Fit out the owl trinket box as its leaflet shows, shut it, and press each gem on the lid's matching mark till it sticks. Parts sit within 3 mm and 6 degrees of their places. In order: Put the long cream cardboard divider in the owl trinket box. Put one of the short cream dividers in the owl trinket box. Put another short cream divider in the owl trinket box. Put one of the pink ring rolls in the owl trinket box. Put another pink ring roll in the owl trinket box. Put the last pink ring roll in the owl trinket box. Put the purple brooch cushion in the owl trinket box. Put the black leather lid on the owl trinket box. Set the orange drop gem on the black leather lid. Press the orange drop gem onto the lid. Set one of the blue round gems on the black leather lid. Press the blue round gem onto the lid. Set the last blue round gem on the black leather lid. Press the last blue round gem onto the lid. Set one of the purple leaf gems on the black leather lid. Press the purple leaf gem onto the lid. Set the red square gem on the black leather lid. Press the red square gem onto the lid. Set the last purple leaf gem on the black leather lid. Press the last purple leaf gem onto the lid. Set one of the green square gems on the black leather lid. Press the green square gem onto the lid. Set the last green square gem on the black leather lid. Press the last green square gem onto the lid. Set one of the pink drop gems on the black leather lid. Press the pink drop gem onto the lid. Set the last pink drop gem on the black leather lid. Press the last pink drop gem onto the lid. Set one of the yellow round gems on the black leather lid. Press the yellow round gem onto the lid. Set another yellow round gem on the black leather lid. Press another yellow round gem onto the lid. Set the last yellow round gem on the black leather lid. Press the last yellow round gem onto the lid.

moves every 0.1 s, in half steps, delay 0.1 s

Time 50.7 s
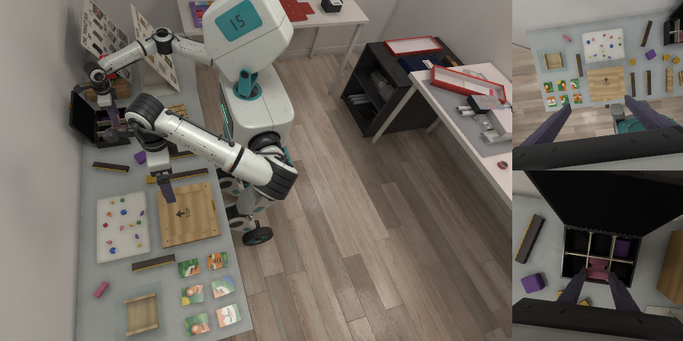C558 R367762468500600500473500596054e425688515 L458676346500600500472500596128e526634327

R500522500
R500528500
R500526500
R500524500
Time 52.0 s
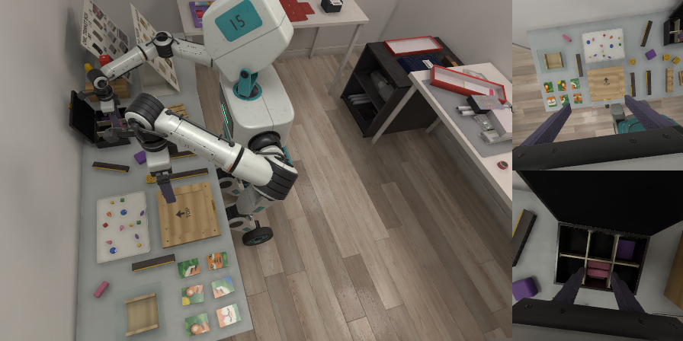C558 R367770468500600500473500596063e425692515 L458676346500600500472500596128e526634327

hold
R500474500
R506452500
R538448507
R568460514
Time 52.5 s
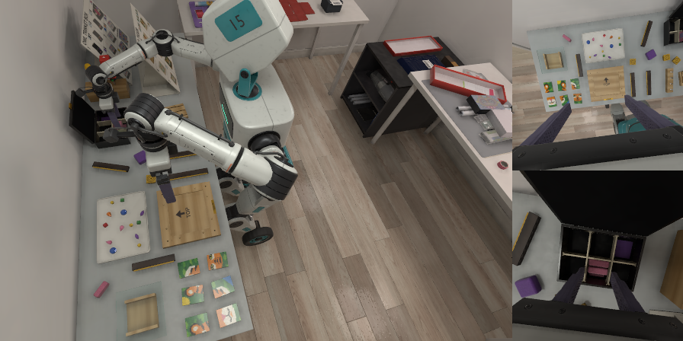C558 R367765468500600500473500596063e425689516 L458676346500600500472500596128e526634327

R568474514
R553488508
R528496503
R509500501
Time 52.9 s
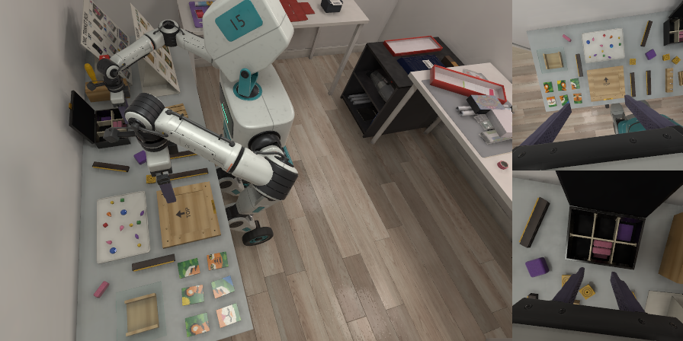C558 R381759470499600500473500596063e430686527 L458676346500600500472500596128e526634327

hold
hold
hold
B495500506
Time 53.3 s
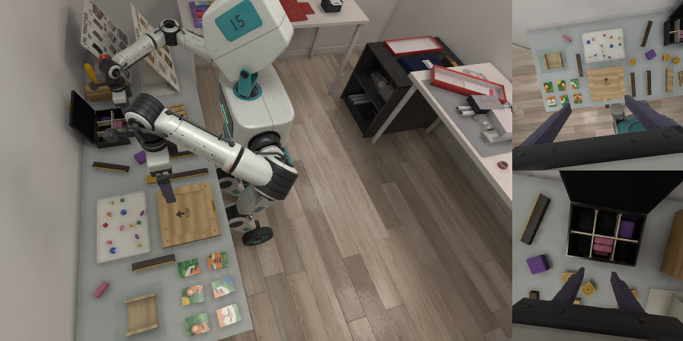C558 R382759471500600500473500596063e430686528 L458676346500600500472500596128e526634327

B486500518
B477499531
R504496499 B468499542
L504500499 B460498552
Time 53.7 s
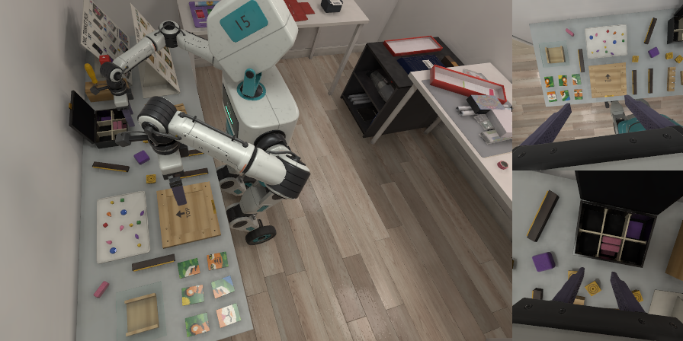C558 R385759465500600500468500595063e431686524 L468676344500600500467500594128e537634329

R502498498 B453498560
B448497567
B445496572
B443496575
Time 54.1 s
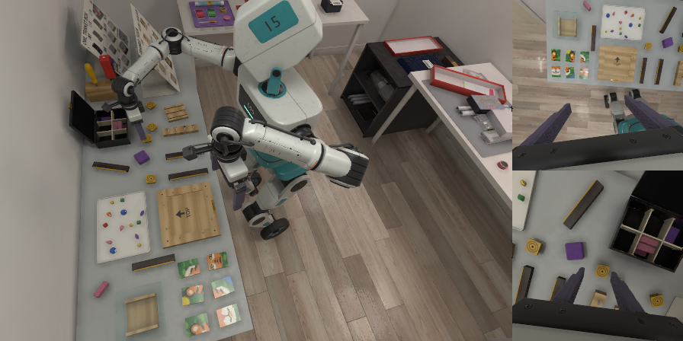C558 R402759446500600500452500588063e436686512 L505676342500600500450500587128e576634339

L500498502 B443496576
R500500500 B444496574
B447496570
B451497564
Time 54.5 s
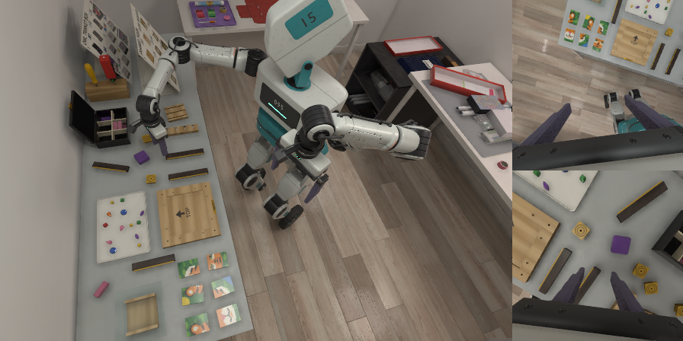C558 R427758426500600500433500574063e445686499 L551676349500600500432500573128e621634362

B457498557
B464498548
R498502501e500494500 B472499537
Re500494500 B481500525
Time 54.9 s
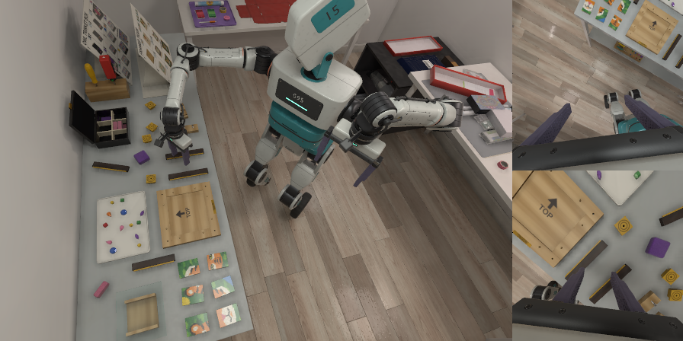C558 R449758416500600500421500561063e454686490 L585676362499600500420500560128e651634387

L496502499 B491500512
R497502501 L494502498 B500500506
B510500510
B520500521
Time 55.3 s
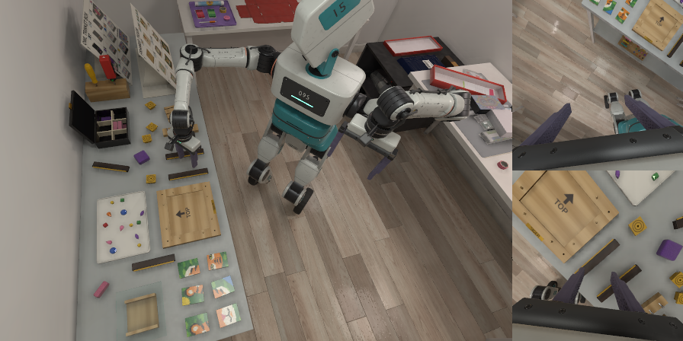C558 R455758413500600500418500557063e456685488 L593676366500600500417500556128e658634395

R502500494 L502502496 B529501533
L502502496 B536502544
B544502553
B551503560
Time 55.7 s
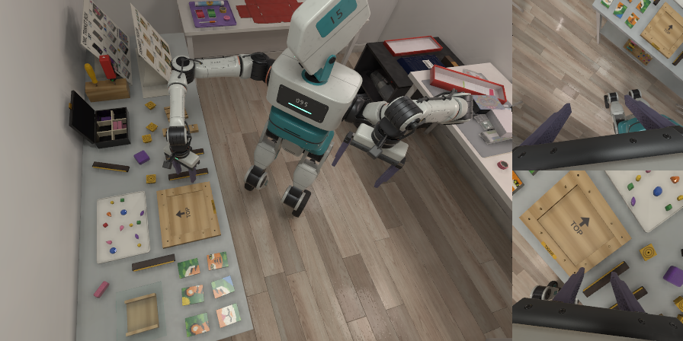C558 R456758391500600500413500549063e450685466 L598676357500600500412500548128e660634392

R499502497 B556503566
L502502497 B560504571
B564505575
L503500500 B566505577
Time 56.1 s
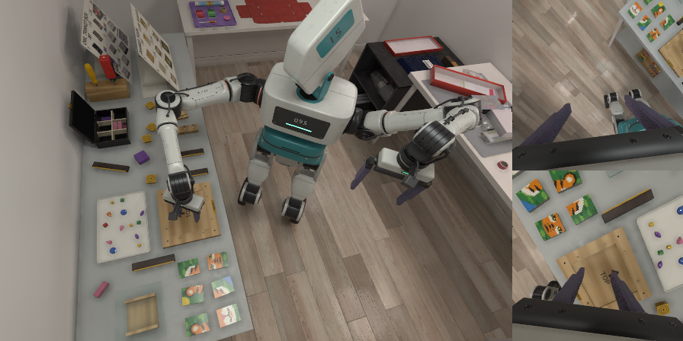C558 R465759345500600500405500531063e445685417 L611676340500600500404500529128e665634386

R501500499 B566505577
B564504576
B562504573
B558504569
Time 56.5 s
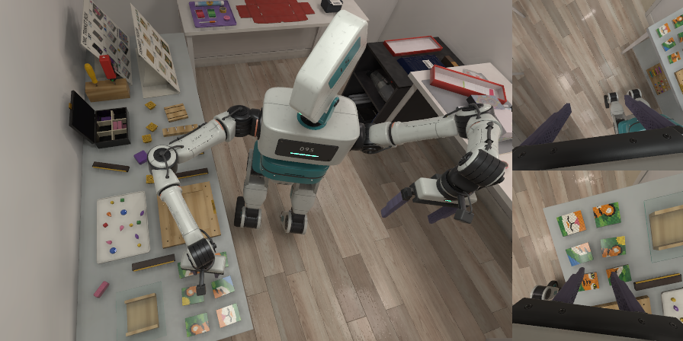C558 R488759293500600500400500507063e451685359 L631676323500600500400500506128e673634381

B553504563
B547503555
B540501547
R498500501 L498498501 B532501538
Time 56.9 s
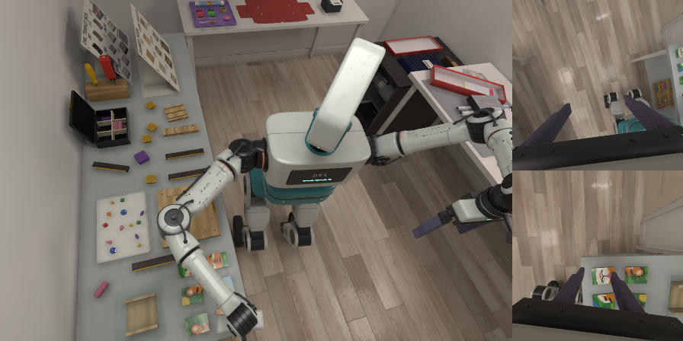C558 R516759256500600500401500488063e467685313 L651676314500600500401500486128e680634378

B523501528
R499498503 L498500501 B514500516
R497498503
hold
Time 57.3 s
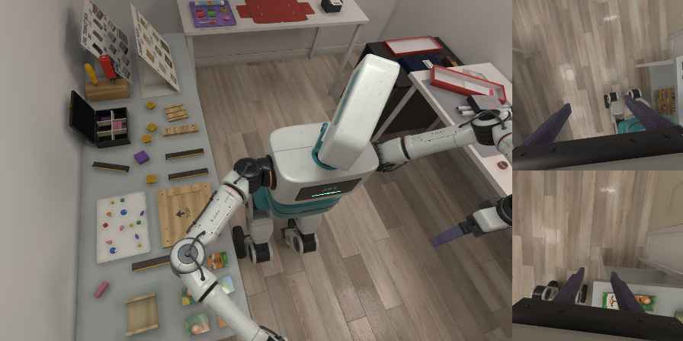C558 R531759242500600500402500479063e477685294 L660676310500600500403500477128e683634377

hold
hold
hold
hold
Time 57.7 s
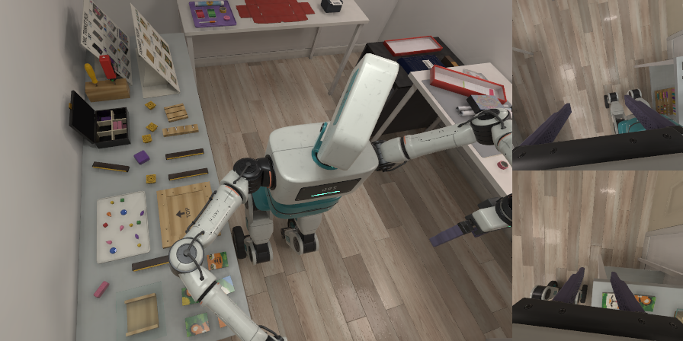C558 R530758242500600500402500479063e476685294 L659676310500600500403500478128e683634377

hold
R496500501500500500509
R478500509500496500500
R453500516500490500500
R424502525500486500500
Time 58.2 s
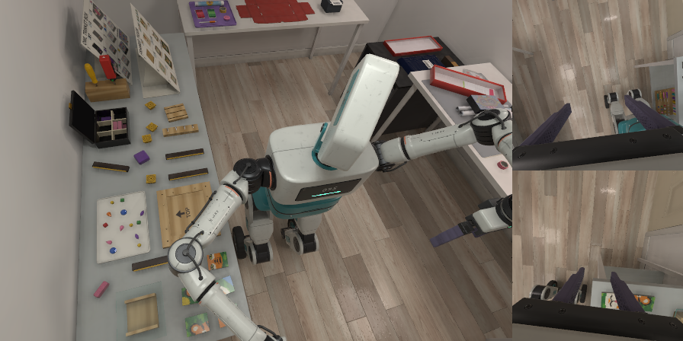C558 R528758242500600500403500478063e475685295 L660676310500600500403500477128e683634377

R403502533500482500500
R388502537500478500500
R382502539500476500500
R381502542503476501500
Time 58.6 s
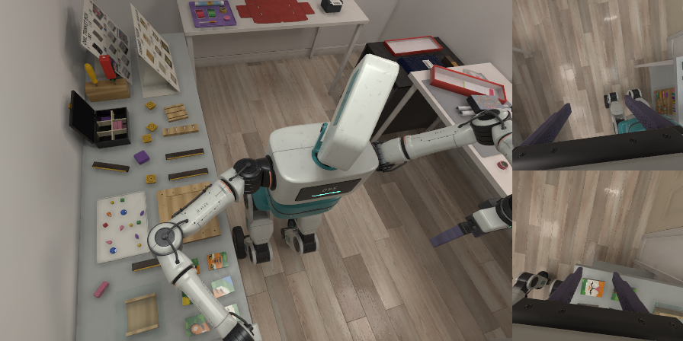C558 R508759249500600499406500465072e459687307 L660676310500600500403500477128e683634377

R380502540503478501500
R382502539500478500500
R381502542500478500500
R381502542501476502500
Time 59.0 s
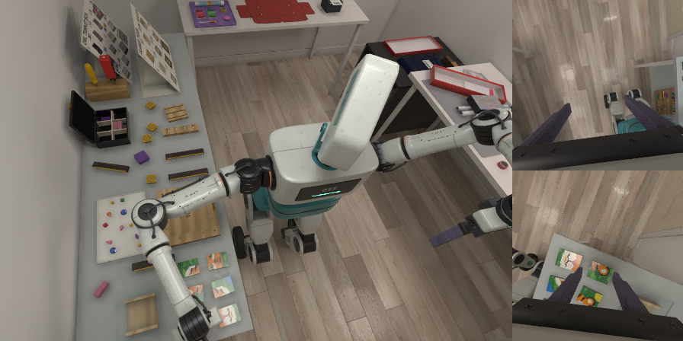C558 R482759258501600499414500449072e446690325 L660676310500600500403500477128e683634377

R380504540501476502500
R380504540501478502500
R380502540501478502500
R380502540501476502500
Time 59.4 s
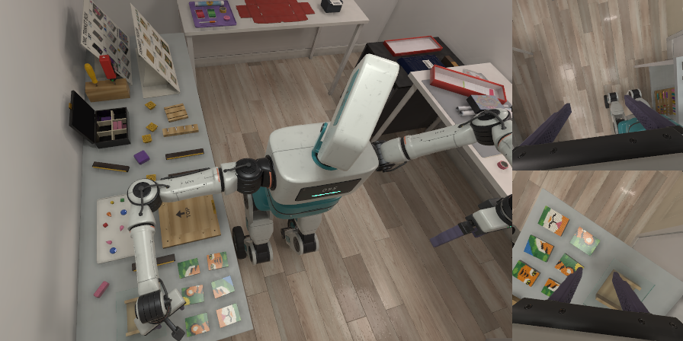C558 R456760267501600499424500434072e440692341 L660676310500600500403500477128e683634377

R380502540501476502500e494512541
R380502540501476502500e497512531
R382504539501476502500e498510522
R383504541501478502500
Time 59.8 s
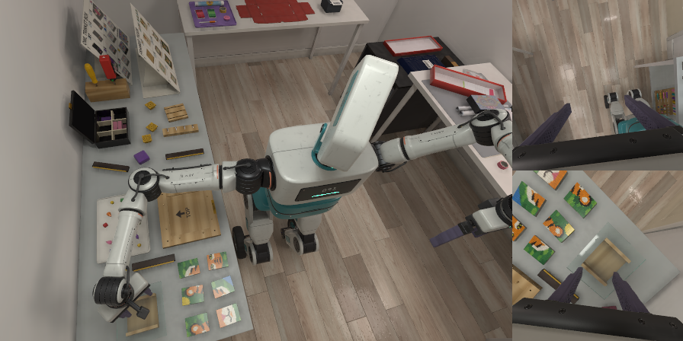C558 R429760276500600500438500422072e438694351 L660676310500600500403500477128e683634377

R383504541501478502500
R390504536501478502500
R406510530501480502500
R442524516499488503500
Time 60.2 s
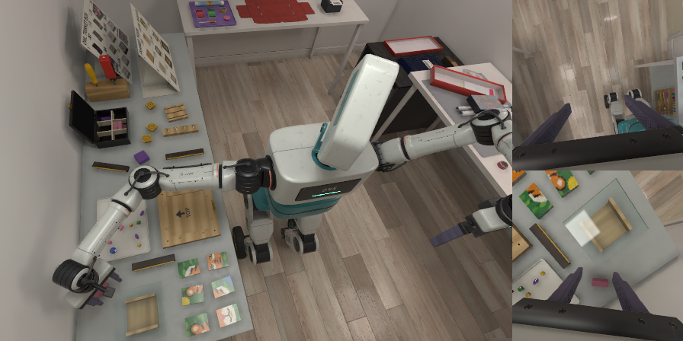C558 R404761285501600500451501413072e438694352 L659676310500600500403500477128e683634377

R476532505
R493522498
R499508498
hold
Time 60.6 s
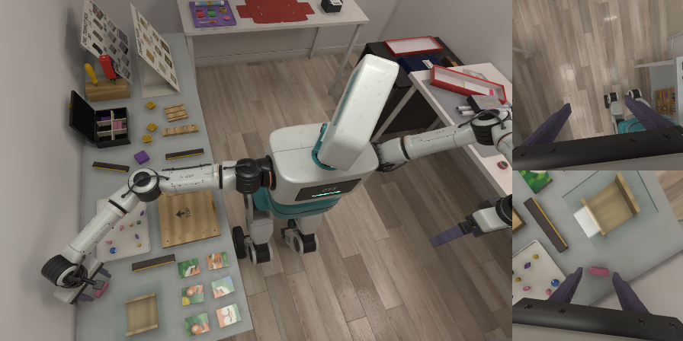C558 R396766288500600500456500410072e438694349 L659676310500600500403500477128e683634377

R500500500
R499502498500500500494
R497518497
R495534493
